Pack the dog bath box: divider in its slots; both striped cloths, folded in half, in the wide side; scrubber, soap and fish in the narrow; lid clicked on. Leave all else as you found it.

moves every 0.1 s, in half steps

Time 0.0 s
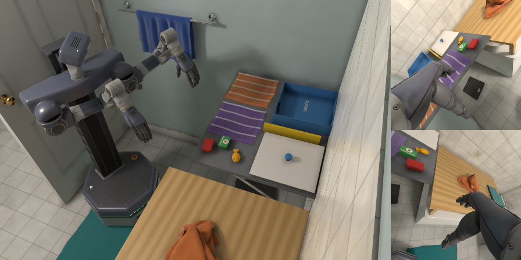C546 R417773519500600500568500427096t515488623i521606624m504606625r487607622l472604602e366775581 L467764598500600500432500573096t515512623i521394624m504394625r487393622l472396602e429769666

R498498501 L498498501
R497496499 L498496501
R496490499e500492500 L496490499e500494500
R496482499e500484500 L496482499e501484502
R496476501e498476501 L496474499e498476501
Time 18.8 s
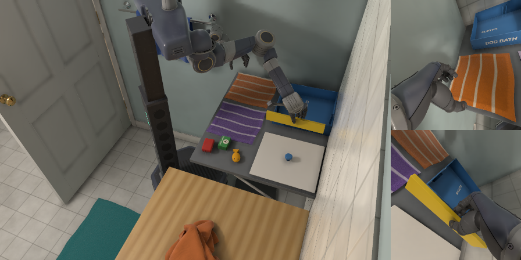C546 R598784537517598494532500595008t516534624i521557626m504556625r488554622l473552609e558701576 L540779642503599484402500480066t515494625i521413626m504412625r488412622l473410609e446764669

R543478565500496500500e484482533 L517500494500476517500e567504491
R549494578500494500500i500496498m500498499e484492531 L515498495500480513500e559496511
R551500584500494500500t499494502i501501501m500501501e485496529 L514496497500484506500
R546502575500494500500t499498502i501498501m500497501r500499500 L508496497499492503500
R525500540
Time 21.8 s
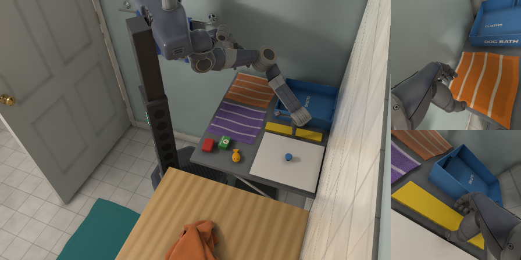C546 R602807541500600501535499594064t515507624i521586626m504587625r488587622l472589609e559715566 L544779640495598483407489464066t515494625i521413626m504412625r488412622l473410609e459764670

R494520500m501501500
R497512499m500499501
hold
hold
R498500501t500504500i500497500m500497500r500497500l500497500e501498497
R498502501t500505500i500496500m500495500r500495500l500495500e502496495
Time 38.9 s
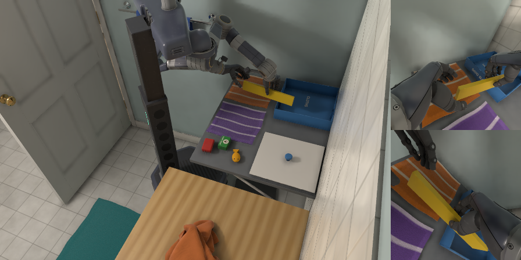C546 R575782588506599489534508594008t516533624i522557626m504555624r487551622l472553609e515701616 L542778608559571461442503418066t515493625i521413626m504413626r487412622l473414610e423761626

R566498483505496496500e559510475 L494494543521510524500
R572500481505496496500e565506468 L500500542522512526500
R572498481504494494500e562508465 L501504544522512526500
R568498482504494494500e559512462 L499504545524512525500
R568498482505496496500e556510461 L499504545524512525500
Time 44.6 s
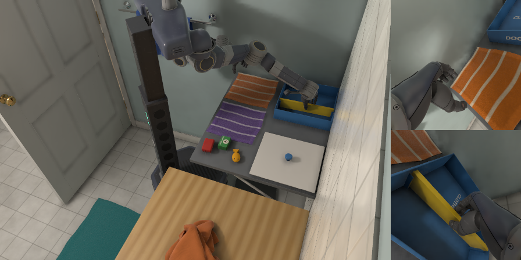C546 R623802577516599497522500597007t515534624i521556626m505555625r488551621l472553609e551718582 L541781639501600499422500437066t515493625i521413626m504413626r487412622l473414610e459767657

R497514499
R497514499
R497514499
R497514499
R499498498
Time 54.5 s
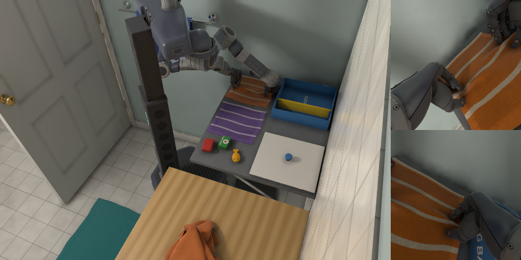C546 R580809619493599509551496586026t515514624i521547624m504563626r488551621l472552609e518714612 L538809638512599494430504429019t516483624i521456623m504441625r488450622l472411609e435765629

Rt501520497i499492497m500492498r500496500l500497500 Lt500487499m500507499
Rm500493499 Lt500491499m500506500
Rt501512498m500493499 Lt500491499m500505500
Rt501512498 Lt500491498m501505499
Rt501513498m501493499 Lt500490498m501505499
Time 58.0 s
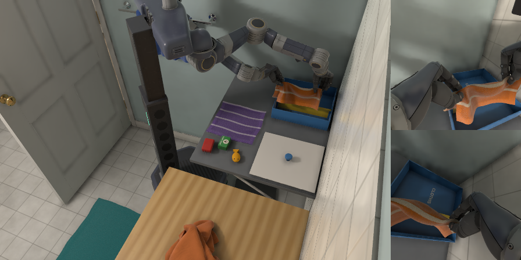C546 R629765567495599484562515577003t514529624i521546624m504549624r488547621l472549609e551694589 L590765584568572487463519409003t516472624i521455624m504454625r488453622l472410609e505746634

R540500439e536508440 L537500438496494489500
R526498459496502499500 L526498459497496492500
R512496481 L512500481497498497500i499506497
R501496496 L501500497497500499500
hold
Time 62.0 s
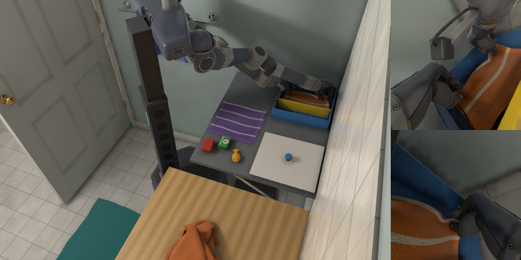C546 R651803597536593495564479574003t514530624i521546624m504549624r488547621l472549609e551722580 L612802614542590512425542449003t518472624i520454624m504455624r488453622l473404607e510741638

Lt498498500i500503499l499499500
Lt498497499i500504499m500501500l500508503
Lt498495499
Ri499493497 Ll500498499
R496496499t502508498i500499499m500502500r499505501l499504500 Lt498495499i500497501m500495500r499495500l500502501
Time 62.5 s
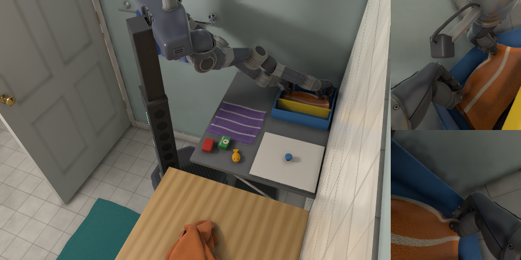C546 R651803597536593495564479574003t514530624i521547624m504549624r488547621l472549609e551721580 L613803614541590511424541449003t517473624i521455624m504455625r488453622l472405607e510742638

Rt502502499i501513502m500511501r499514501l499510501 Lt498498500i501486503m499485502r500490500l500514503
Rt501497500i501518501m500513500r500517501l500516500 L497498499t498500501i501479502m500482501r499478502l501522503
Rt501495501i500518501m500514501r501512500 Li500480501m500487500r500484500l502520502
Ri500511499r500509500l501506499 Li500489498m500491499l502517500
Ri500504500l501506500 Lt500501500i500495499l502516499
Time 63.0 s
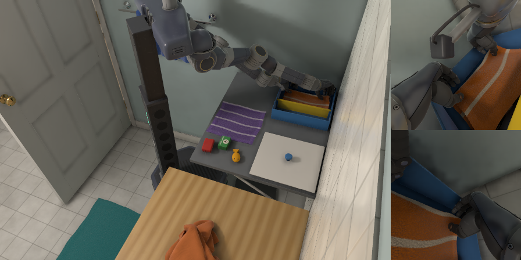C546 R651803597536593495564479574025t515527624i521568625m504567626r487566622l472566609e551721580 L613803614541590511424541449024t515473625i521434625m504434625r488440620l470417609e510742638

Lr500490501l502517499
R495494498l500503500 L493498498r499488502l503518499
R495478498 L493482498r499487502l505519499
R492458496e497470522 L490464497497496499500r499486502l507519499
R487432492e491452539 L487436492497496499500r498484502l508519498
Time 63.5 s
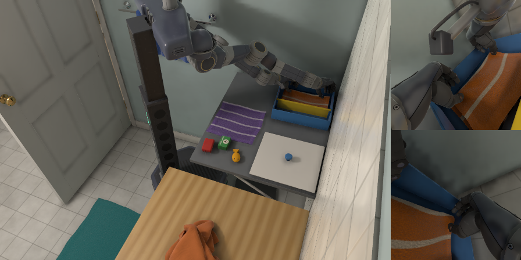C546 R651797596537593495564479574026t515526624i521568626m504567626r487568622l472570609e551718583 L612798612541590510425540448026t515474625i521433625m504433625r489440619l466424609e510742640

R475420484e484444550 L476420487496496501500r498482503l509518498
R446438475499498504500e477452553 L448438480496494506500r497481503l511519497
R418468466500496511500e472466546 L418466472495492508500r497480503l512520497e481520519
R405490462500494511500e473478537 L402486465495492508500r496480503l514520496
R405498460502494510500e475482530 L402494465495490508500r496479503l515519495
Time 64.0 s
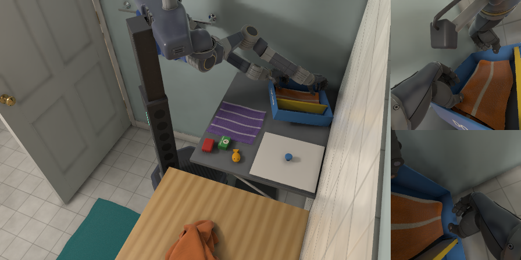C546 R633786588532595496563482576026t515526624i521568626m504567626r487568622l472570609e543706597 L594787605536593507425534443026t515474625i521433625m504433625r489436620l466431609e505747647

R405502460502494512500e480490522 L402500465495490510500r496479503l516518495
R405502460500494513500e480494520 L402500465493490511500r495479502l516517495
R405502460500492513500e486496514 L400498464493492509500r495479502l515516495
R403502461500492513500e489496510 L400498464495492508500t498502500r494478502l514515495
R403500461500494513500e492496507 L400498464495492510500l513515495
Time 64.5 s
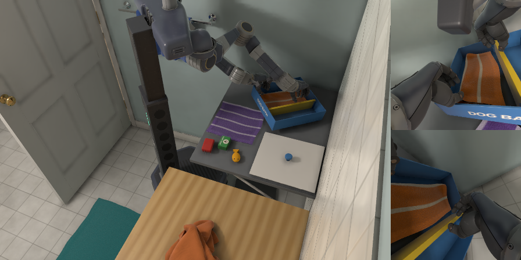C546 R607787578522598499559488579026t515526624i521568626m504567626r487568622l472570609e538704603 L567788595528596504427524436024t516471624i521433625m504432625r490431622l473434609e497754645

R403500461502494512500e492500507 L402498463495492510500t496505500r492478502l513515495
R404502458502494512500e495508504 L401502466495492510500t499502500r494492501l508504498
R405504460500494513500e497514499 L400504464493492511500r502511499l498491503
R405504460500494513500e499514498 L402502463493492509500t501499500r504515499l494486503
R407502461502494510500e504518492 L406500464495492508500r503513499l494490502
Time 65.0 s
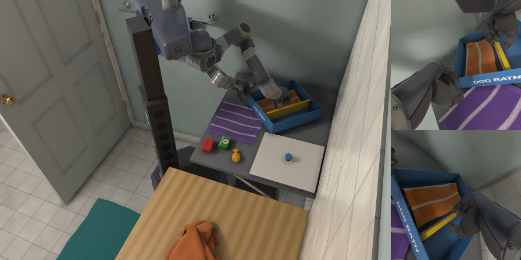C546 R582787567513599501556492582026t515526624i521568626m504567626r487568622l472570609e536705604 L540788585520598500431514429027t515474624i521433625m504432625r487427622l476435609e491758639

R422502466502494510500e505516492 L420500467495494508500r501507499l496493501e468516469
R437502474501494508500e505514492 L435500472496496508500e433528462
R443500478501496508500e505514492 L442500480498496505500l499498500e412532457
R440504475501496508500e505520490 L438504482496494506500e411524460
R435510472501496508500e508528487 L433510479494494506500e417516464
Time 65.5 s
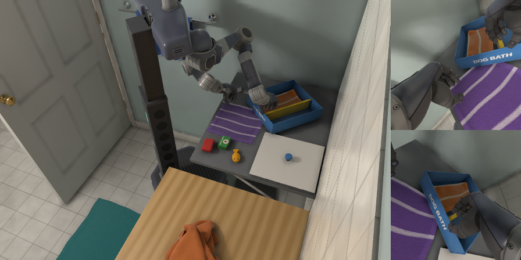C546 R564788559505600502553495585026t515526624i521568626m504567626r487568622l472570609e537710602 L522788578513599496434506425026t515474624i521433625m504432625r487432621l473430609e473764629

R435518472501496508500e507534483 L432520476496494506500e423510468
R448542478500496506500e506540481 L444544480498496505500e441508485
R463568486e503546478 L461568486e468506505
R477570489r500500501e500540481 L479564495e485504512
R479576488r501497503e500536483 L495546498
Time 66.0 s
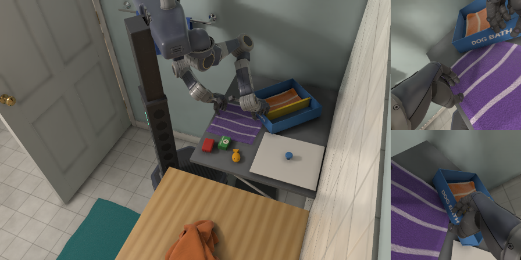C546 R556794557510599504550492586025t515526624i521568626m504564624r486568615l472570609e538718598 L511802574511599495435504424026t515474624i521433625m504432625r487432621l473430609e460766626

R503502497501500502500t500501500i500499499r502498506 L503500497
R506500494499500504500i500499500
Rr501501503 L507488495
R501504502
Rr500503502
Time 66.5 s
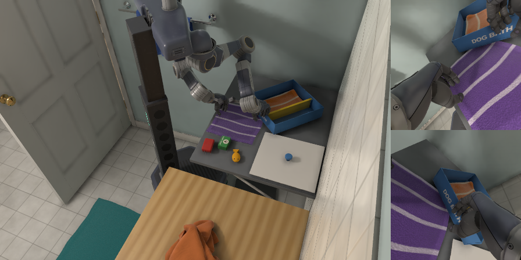C546 R557795555510599504550491586025t515527624i521567626m504567626r488565621l472570609e538719598 L512801574511599495435503424026t515474624i521433625m504432625r487432621l473430609e460767626

Rr499504502
Rt500499500i500501500m500501500r499505501l500501500 Lt500498500i500501500m500501500r500502500l500501500
R500490500 L499486503t500496499l500502500
R499478498r499505500 L496468506t500499500r500501500l500501500
R501466497500498500500r500504500 L497450510499502498500t500497500i500501500r500501500l500501500
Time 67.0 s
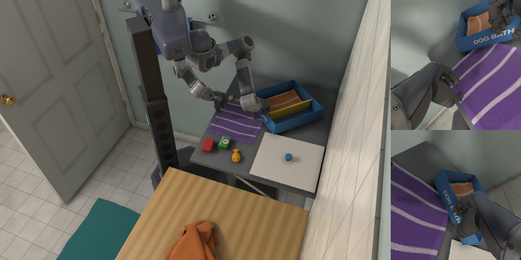C546 R557792556509600504550492586027t515526624i521568626m504568626r487570622l472570609e538718598 L512796575511599495435503424023t515472624i521434625m504433625r487433621l473431609e460767626

R506456500500492500500r500500499e503482503 L504438511499504498500t501493498i500504499m500502499l500501500e494494494
R525466510498482501500r500498499e499484504 L521450512499508498500t500499500i500501500m501500500e490496495
R550486520496472501500e498494505 L542478510497514497500t500503501m500501501e494500506
R563498526496466501500e498502501 L555496510494518496500m500500501
R566500529496464501500e501504497 L558498509494520496500
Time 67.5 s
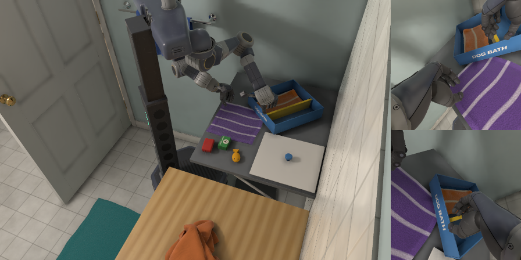C546 R566786559507600504532494595027t515526624i521568626m504568626r487569621l472570609e538715599 L520788577512599491428503431021t515471624i521435625m504434626r487434621l473432609e459766627

R563500528496464499500e506502494 L556498508496520495500
R563500528496464499500 L555498506495520493500
R563498528496464499500 L555498506494518494500
R563498526496464499500 L556498508494518496500
R563500526498464501500e525500474 L556498508494520496500
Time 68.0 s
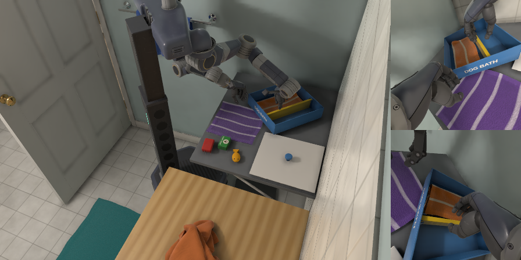C546 R586786567505600502494499600027t515526624i521568626m504568626r487569621l472570609e541717596 L538787579513598484415503447022t515471625i521435625m504434626r487434621l473432609e461767630

R563500528498464501500e528496471 L556498508494520494500
R563498528496464499500e532496465 L556498508494518494500
R563498528496464499500 L554498508494518496500
R559500528497466499500 L551498507496518495500
R552504526497468499500 L547500506496516495500
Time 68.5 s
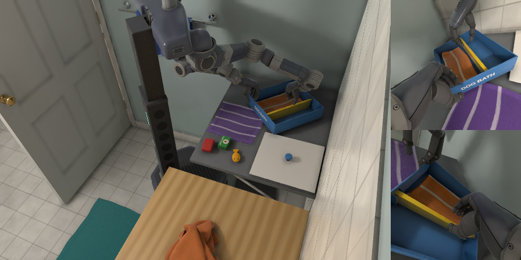C546 R602787574504600500465502593027t515526624i521568626m504568626r487569621l472570609e550716585 L552787580514596477408504461022t515472625i521435625m504434626r487434621l473432609e463766630

R536514519497476499500 L533502503496512495500
R517524511 L516504503
R504522505 L503504503
R499508503502500499500
L496500501498500501500
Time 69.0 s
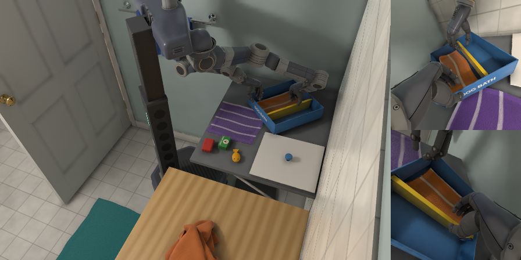C546 R608791577504600499455502589027t515526624i521568626m504568626r487569621l472570609e553718578 L557788581514596475406505466022t515472625i521435625m504434626r487434621l473432609e464766630

hold
L498498501500500500500
hold
hold
L496500501
R497496503
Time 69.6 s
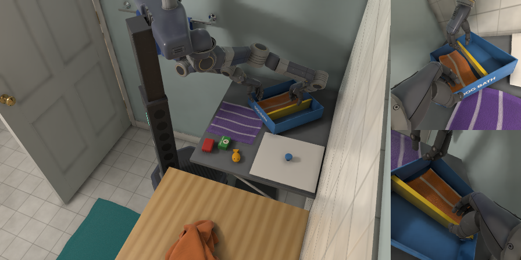C546 R608791577504600500455502589027t515526624i521568626m504568626r487569621l472570609e553718578 L557788581514596474406505466022t515472625i521435625m504434626r487434621l473432609e465766630

hold
hold
hold
R499516498502500499500t500505500i500493500m500494500r500495500l500495500 L501512497t500494500i500504500m500506500r500505500l500505500
R500534494 L505526496503500501500
R498542494503498501500t500505500i500493500m500494500r500495500l500494500 L503536497t500494500i500505500m500506500r500505500l500505500
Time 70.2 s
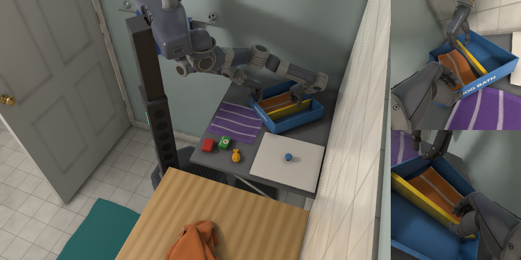C546 R608795576504600500455501589018t515530624i521563626m504563626r487565621l472567609e554720576 L558791580513596475406504466014t515467625i521438625m504439626r487438622l472436609e465766630

R499538498t500504500i500493500m500494500r500495500l500494500 L499536498t500495500i500505500m500506500r500505500l500505500
R498524501t500504500i500493499m500494499r500495500l500494500 L498526501t500495500i500505500m500506500r500505500l500505500
R496508501t500504500i500498499m500494499r500495500l500494500 L499510503500500500500t500495500i500505500m500506500r500505500l500505500
Rt499500500m500494500r500495500l500494500 Lt500494500i500505500m500506500r500505500l500505500
R497500499499500498500t500504499i499495499m500499500r500492500l501493500 Lt499499499i500505500m500501499r500505500l500505500
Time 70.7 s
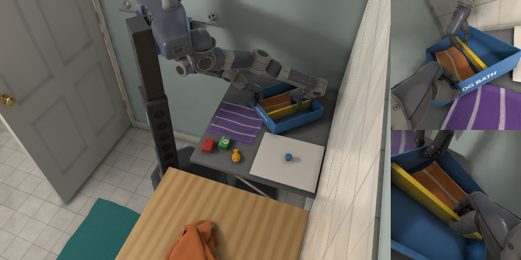C546 R608800576504600501454500589009t515533625i522559626m504556626r487557622l472557610e554722572 L558796580513596475406504466001t516462625i521445626m504446627r487445622l472444609e464766630

Rt501511496i499491497m501499498 Lt500493498i500502499m500502498r500506500l500506500
R497500499t502517494i499488496m501497497r501497499 Lt501487495i499505497m500504497
Rt502517494m500496498r501496498 L496500499t501481492i499508496m500506497r501503499
Lt501480492r501505498
Rr501497499 Lt501482493
Rl500499499 Lr501505498l501502499
hold
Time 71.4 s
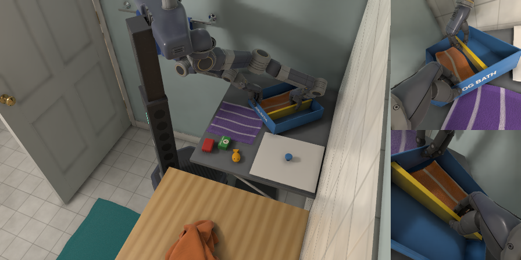C546 R608801576504600501454501589007t515535624i521557626m504556625r488555622l472553609e554722572 L558797580513596476406504467000t516460624i521446625m503447625r487448623l472449609e464766630

hold
hold
R499496498499504503500 L501492504497500503500
R506494498498506505500 L505486509498504505500
R513494495497514503500 L518486521497512503500
R519496489498524501500 L529492532498522501500
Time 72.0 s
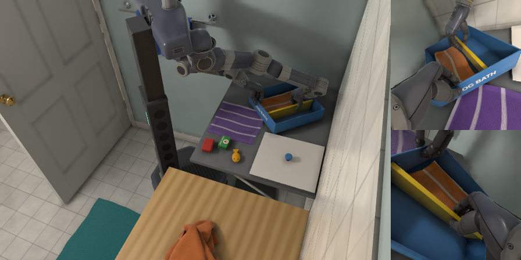C546 R610800576502600500458501591007t515535624i521557626m504556625r488555622l472553609e555722570 L560795582509596474404501471000t516460624i521446625m503447625r487448623l472449609e465766630

R523498487500530500500 L536496540500528500500
R523498487500532500500e508490487 L539496543500530500500
R523496487500532500500 L540494541499530498500
R521496486500532500500 L541494538499528498500
R519498487499532498500 L543498538499528498500
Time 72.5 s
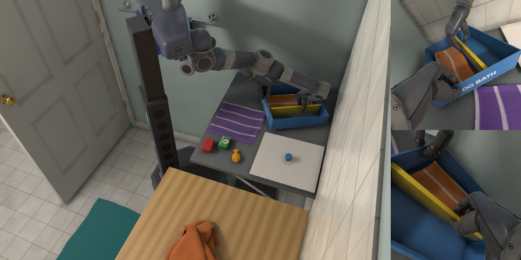C546 R616800573501600499485501599007t515535624i521557626m504556625r488555622l472553609e557720568 L570795592501596472400501499000t516460625i521446625m503447625r487449622l472449609e471765632

R517500489499530498500 L543500538499528498500m501504498r501505497l501500500
R516500492499530498500t501516494r500496498 L543500536499528498500
R514500491499528496500 L544502533501528496500
R512500492499526496500 L539504531501524496500
R509502495499522496500 L533504526499520496500
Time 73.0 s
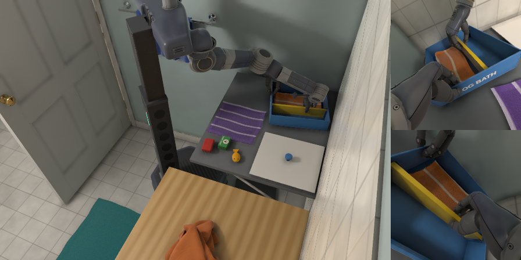C546 R622801570503600498512501599007t515534624i521557626m504556625r487554622l472553609e556720570 L583796601495596472403503525000t516460625i521446625m504447625r487448622l472448609e484761633

R507500495499520496500 L529504521499518496500
R507500495499520496500 L529504521501516496500
R507502495499518496500 L528506520501516496500l499501500
R505502496499516496500e499496509 L525506516499514496500
R503502497498512494500 L517506513499510496500
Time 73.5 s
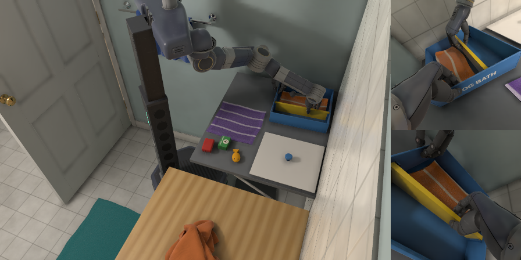C546 R625801569505600497528502596007t515535624i521557626m504556625r487554622l472553609e554720574 L591799606494596472409506541000t516460625i521446625m504447625r487448622l472449609e494755635

R499500498498508494500 L510506509498506494500
L502502506
hold
R497498499
hold
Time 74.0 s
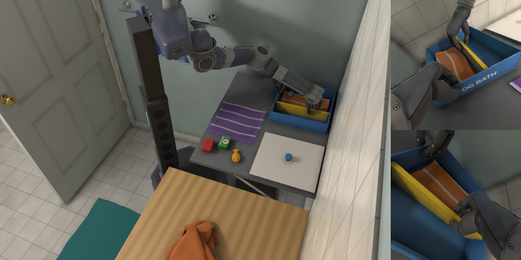C546 R625802569508600496532501595007t515535624i521557626m504556625r487554622l472553609e554720576 L593800607495596471411509544000t516460625i521446625m504447625r487448622l471449609e495754636

Rt501512496i500493498m501497499r500497499 L496500501t500486495i500505498m500503499r501504498l501501500
Rt500504499i500497499m500499500r500499500l500499500 Lt500495499i500502500m500501500r500501499l500501500
Rt500499500i500501500m500501500r500501500l500501500 Lt500501500i500499500m500499500r500499500l500499500
Rt500498500i500502500m500502500r500502500l500502500 Lt500502500i500498500m500498500r500498500
Rt500497500i500503500m500504500r500504500l500502500 Lt500503499i500497499m500497499r500497500l500497500
Rt500496500i500504500m500504500r500504500l500505500 Lt500504500i500496500m500496500r500496500l500495500
Rt500489500i499513499m500512500r500514500l500514500 Lt500511500i500488500m500488500r500486500l500483500
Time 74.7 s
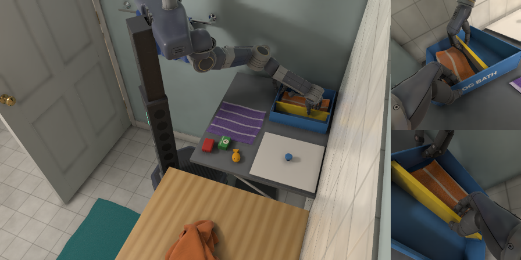C546 R625802568508600496532502595015t515530624i522561626m504560625r487558622l472556609e554720575 L593800608495596471410509544007t516464624i521442625m504443625r487444622l472445610e495754636

Rt500482500i499519499m500515500r501517500l500525500 Lt500518500i500481501m500486500r501483500l500480500
Rt500481500i500520500m500517500r501521500l499522501 Lt499524500i500476500m500477500r501480500l500475500
Rt500488500m500515500r500515499l500517500 Li500484500m500483500l500484500
Rr500509499 Lm500488500r500488499l501491499
Rl501504499 Ll501496499
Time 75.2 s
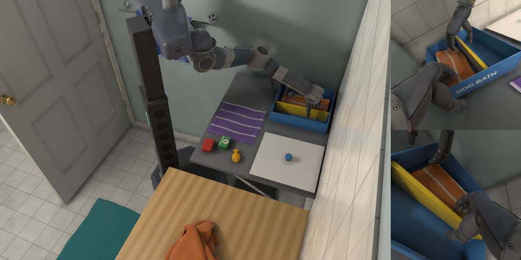C546 R625802569508600496532502595059t515510624i521584626m504583625r487584621l472586610e554720575 L593800608495596471410509543058t515490625i521416626m504417626r488420622l472416610e495755636

hold
R496498501
hold
hold
R496494501 L496496501
R498478501 L496480501
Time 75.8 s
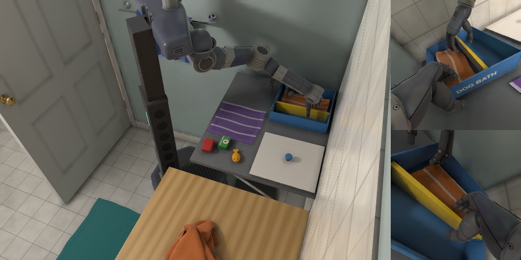C546 R625801569508600496532502595060t515509624i521584626m504584625r488585621l473587609e554720576 L593799608495596471410509543061t515491625i521416626m504415626r487415621l473413609e495755636

R496456501 L496460501
R492430501 L493434498e505494490
R485416499500502500500 L481424494501494502500
R475434496 L456450484503482503500
R466464495501504502500e492480524 L431486474505470502500
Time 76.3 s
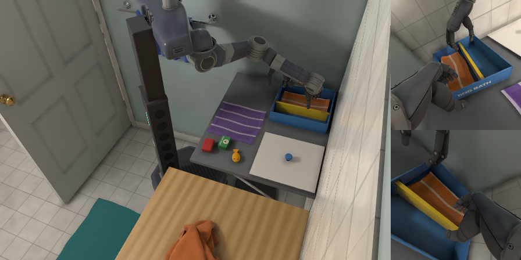C546 R621785568508600496533501594060t515509624i521584626m504584625r488585621l473587609e552713583 L586786605497596473407507535061t515491625i521416626m504415626r487415621l473413609e492756633

R457480492501504504500e489486523 L418504468505462502500
R450486492503504501500e487492524 L418510466505462502500
R445492490503504501500e484496525 L418514466505462502500
R441494489501506504500 L418516468505462502500
R436496489501506504500 L418520468506462504500
